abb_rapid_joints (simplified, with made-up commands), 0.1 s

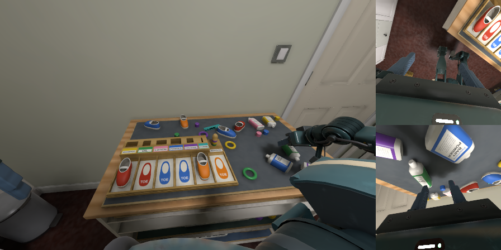R joints 79 126 -94 122 -113 45 -145, 278 -594 89, 51 -30 -81, 48 88 -2, 50. L joints 119 62 -89 124 116 -104 66, 329 237 252, 0 0 -100, 0 -100 0, 110. Torso joints 336. Base. Camera 108 -37 470, 73 -35 -58, -43 -90 0
T_ROB_R: MoveAbsJ [79.5,126.4,-94.2,122.0,-112.7,44.9,-145.0], v10, fine, tool0;
T_ROB_R: g_MoveTo 50.0;
T_ROB_L: MoveAbsJ [118.6,62.0,-88.9,124.1,116.5,-103.7,65.5], v10, fine, tool0;
T_ROB_L: g_MoveTo 110.0;
Set_torso [336.3];
Set_base [0.0,0.0,0.0];

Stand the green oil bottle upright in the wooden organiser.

T_ROB_R: MoveAbsJ [83.1,129.5,-102.0,116.6,-115.5,32.3,-149.3], v400, fine, tool0;
T_ROB_L: MoveAbsJ [118.1,62.2,-89.3,124.6,115.8,-103.1,65.6], v20, fine, tool0;
Set_torso [341.7];
Set_base [-0.1,0.0,0.0];
